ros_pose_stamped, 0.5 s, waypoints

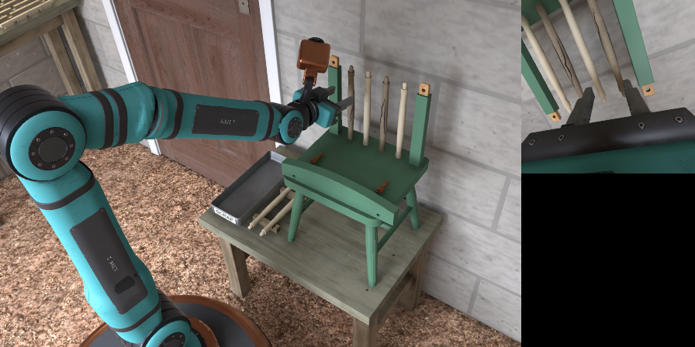R 644 -308 461, 88 -41 -23, 45 88 14, 48. Camera -439 -550 1242, 67 30 -68, 32 -94 -11
pose: {position: {x: 0.6441, y: -0.3077, z: 0.4609}, orientation: {x: 0.225, y: 0.752, z: -0.091, w: 0.613}}
gripper: {position: 0.0478}

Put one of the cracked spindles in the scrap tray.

pose: {position: {x: 0.6831, y: -0.3078, z: 0.4308}, orientation: {x: 0.130, y: 0.696, z: -0.126, w: 0.694}}
